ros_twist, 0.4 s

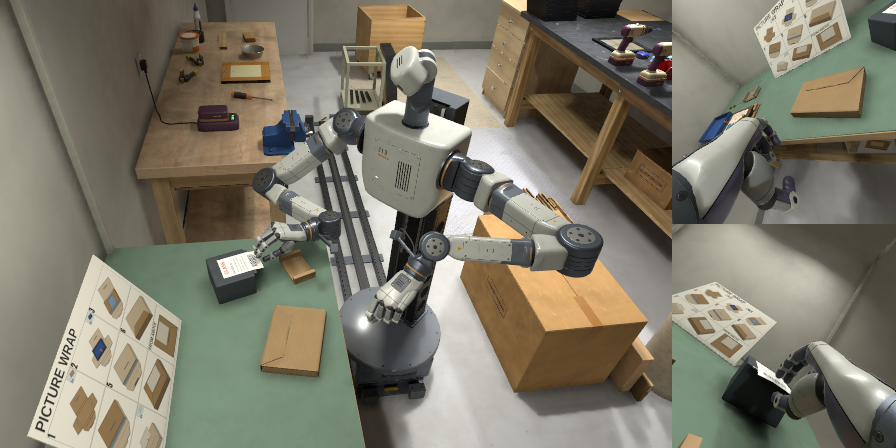R 539 -153 960, 75 -33 -58, 53 -23 81, 19, tips 15 29 124, 23 64 125, 6 64 125, -10 40 66, -21 39 60. L 501 247 980, 13 -2 -99, -98 16 -13, 31, tips 16 -16 107, 16 -79 108, 6 -44 74, -10 -41 66, -21 -39 60. Camera 1162 614 1900, -60 -48 -64, -65 76 4

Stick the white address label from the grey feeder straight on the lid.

right_twist: {linear: {x: 0.034, y: -0.015, z: -0.001}, angular: {x: 0.00, y: 0.00, z: 0.00}}
right_gripper: {position: 0.019}
right_thumb: {thumb_x: 0.000, thumb_y: 0.000, thumb_z: 0.000}
right_index: {index_x: 0.000, index_y: 0.000, index_z: 0.000}
right_middle: {middle_x: 0.000, middle_y: 0.000, middle_z: 0.000}
right_ring: {ring_x: 0.000, ring_y: 0.000, ring_z: 0.000}
right_little: {little_x: 0.000, little_y: 0.000, little_z: 0.000}
left_twist: {linear: {x: 0.000, y: 0.000, z: 0.000}, angular: {x: 0.00, y: 0.00, z: 0.00}}
left_gripper: {position: 0.031}
left_thumb: {thumb_x: 0.000, thumb_y: 0.000, thumb_z: 0.000}
left_index: {index_x: 0.000, index_y: 0.000, index_z: 0.000}
left_middle: {middle_x: 0.000, middle_y: 0.000, middle_z: 0.000}
left_ring: {ring_x: 0.000, ring_y: 0.000, ring_z: 0.000}
left_little: {little_x: 0.000, little_y: 0.000, little_z: 0.000}
